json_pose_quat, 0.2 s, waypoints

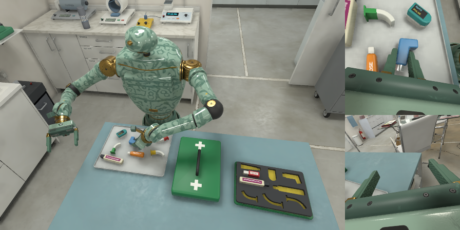R 617 -312 162, 88 41 -23, 42 -91 0, 110. L 459 -26 31, -19 -65 -73, -96 28 0, 24. Base. Camera 1087 321 931, -68 -14 -72, -16 99 -4
{"right": {"position": [0.617, -0.312, 0.162], "rotation": [0.135, -0.765, -0.169, -0.607], "gripper": 0.110}, "left": {"position": [0.459, -0.026, 0.031], "rotation": [0.294, 0.559, -0.744, 0.217], "gripper": 0.024}, "base": [0.000, 0.000, 0.000]}

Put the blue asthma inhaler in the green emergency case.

{"left": {"position": [0.459, -0.026, 0.053], "gripper": 0.001}}
